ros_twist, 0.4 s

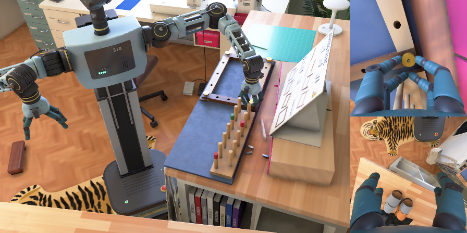R 401 -300 1218, 0 0 -100, 0 100 0, 112, tips 19 -66 131, 19 66 131, -19 66 131, -19 -66 131. L 354 547 968, 0 0 -100, 88 48 0, 22, tips 19 19 131, 19 -19 131, -19 -7 127, -19 7 127. Base. Camera 1396 -96 2049, -70 19 -69, 34 94 -9

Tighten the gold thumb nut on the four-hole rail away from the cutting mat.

right_twist: {linear: {x: 0.000, y: 0.000, z: 0.000}, angular: {x: 0.00, y: 0.00, z: 0.00}}
right_gripper: {position: 0.112}
right_thumb: {thumb_x: 0.000, thumb_y: 0.000, thumb_z: 0.000}
right_index: {index_x: 0.000, index_y: 0.000, index_z: 0.000}
right_middle: {middle_x: 0.000, middle_y: 0.000, middle_z: 0.000}
right_ring: {ring_x: 0.000, ring_y: 0.000, ring_z: 0.000}
left_twist: {linear: {x: -0.039, y: 0.006, z: 0.000}, angular: {x: 0.00, y: 0.00, z: -2.12}}
left_gripper: {position: 0.007}
left_thumb: {thumb_x: 0.000, thumb_y: 0.000, thumb_z: 0.000}
left_index: {index_x: 0.003, index_y: -0.001, index_z: 0.000}
left_middle: {middle_x: 0.000, middle_y: 0.000, middle_z: 0.000}
left_ring: {ring_x: 0.000, ring_y: 0.000, ring_z: 0.000}
cmd_vel: {linear: {x: 0.000, y: 0.000}, angular: {z: 0.000}}
